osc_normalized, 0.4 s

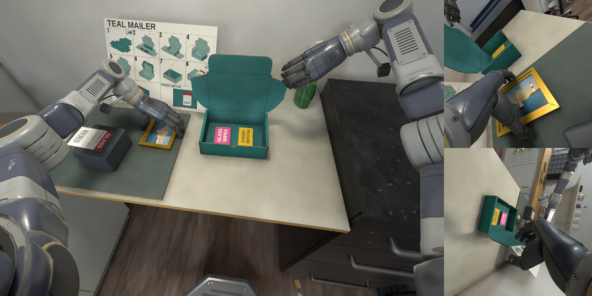R 670 -125 1118, 51 49 -70, -78 61 -14, 40, tips 15 20 124, 21 75 125, 4 75 125, -13 75 122, -27 76 109. L 581 294 920, 0 -3 -100, 4 100 -3, 96, tips 15 24 116, 21 -117 117, 4 -119 119, -12 -118 115, -28 -113 96. Base. Head 8 52. Camera 110 11 1474, 61 9 -79, 14 -99 0

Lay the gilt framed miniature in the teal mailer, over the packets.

[0.000, 0.000, 0.000, 0.000, 0.000, 0.000, 0.16, 0.000, 0.000, 0.000, 0.000, 0.000, 0.000, 0.000, 0.000, 0.000, 0.000, 0.000, 0.000, 0.000, 0.000, 0.000, 0.000, 0.000, 0.000, 0.000, 0.000, 0.000, -0.97, 0.000, -0.054, 0.032, 0.000, 0.078, 0.037, 0.000, 0.063, 0.023, 0.000, 0.057, 0.026, 0.003, 0.066, 0.041, 0.000, 0.000, 0.000, 0.000, 0.000]
